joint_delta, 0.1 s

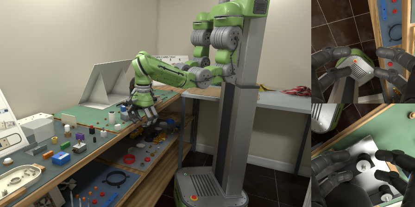R joints -29 -2 66 48 122 146 121, 481 32 879, -1 2 -100, 87 50 0, 35, tips 18 -26 131, 18 25 131, -18 26 131, -18 -25 131. L joints 26 -5 78 37 127 140 -124, 495 390 887, 1 -2 -100, 71 -71 3, 35, tips 18 26 131, 18 -25 131, -18 -26 131, -18 25 130. Torso joints 672. Base. Camera 525 1252 1248, -10 -95 -29, -100 9 2

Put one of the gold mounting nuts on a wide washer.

R500502502496498503497500t500500500i500500500m500500500r500500500 L500500500500500500500501t500500500i500500500m500500500r500500501 B500500500
